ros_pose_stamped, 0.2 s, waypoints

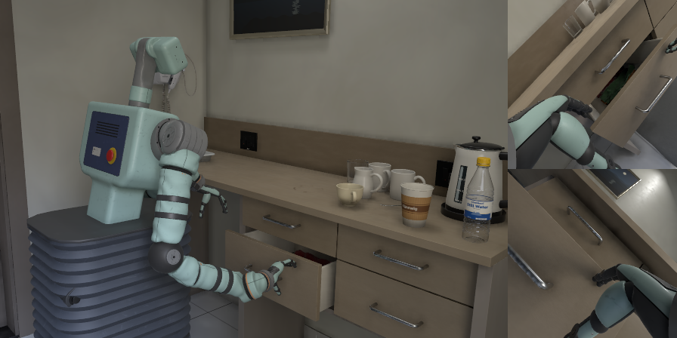R 413 -318 602, 75 8 -66, 66 7 75, 81, tips 13 -11 103, 18 89 104, 3 90 106. L 368 0 758, 3 -6 -100, -99 15 -4, 81, tips 13 10 103, 18 -89 104, 3 -90 105. Base. Camera -674 -1306 1259, 67 71 -20, 73 -69 2
right_pose: {position: {x: 0.4126, y: -0.3179, z: 0.6015}, orientation: {x: 0.611, y: 0.676, z: 0.307, w: 0.275}}
right_gripper: {position: 0.0806}
right_thumb: {thumb_x: 0.0126, thumb_y: -0.0107, thumb_z: 0.1031}
right_index: {index_x: 0.0179, index_y: 0.0893, index_z: 0.1042}
right_middle: {middle_x: 0.0033, middle_y: 0.0902, middle_z: 0.1057}
left_pose: {position: {x: 0.3680, y: 0.0001, z: 0.7584}, orientation: {x: 0.651, y: -0.759, z: 0.031, w: 0.009}}
left_gripper: {position: 0.0806}
left_thumb: {thumb_x: 0.0128, thumb_y: 0.0104, thumb_z: 0.1031}
left_index: {index_x: 0.0176, index_y: -0.0895, index_z: 0.1041}
left_middle: {middle_x: 0.0035, middle_y: -0.0898, middle_z: 0.1054}
base: {forward: 0.0000, left: 0.0000, turn_left: 0.000}

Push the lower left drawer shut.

right_pose: {position: {x: 0.4297, y: -0.3169, z: 0.6009}, orientation: {x: 0.615, y: 0.669, z: 0.309, w: 0.281}}
right_thumb: {thumb_x: 0.0127, thumb_y: -0.0107, thumb_z: 0.1028}
right_index: {index_x: 0.0178, index_y: 0.0892, index_z: 0.1042}
right_middle: {middle_x: 0.0028, middle_y: 0.0945, middle_z: 0.1049}
left_pose: {position: {x: 0.3681, y: -0.0001, z: 0.7581}, orientation: {x: 0.651, y: -0.759, z: 0.031, w: 0.009}}
left_thumb: {thumb_x: 0.0129, thumb_y: 0.0111, thumb_z: 0.1028}
left_index: {index_x: 0.0175, index_y: -0.0895, index_z: 0.1043}
left_middle: {middle_x: 0.0036, middle_y: -0.0900, middle_z: 0.1054}
base: {forward: 0.0001, left: -0.0001, turn_left: 0.000}
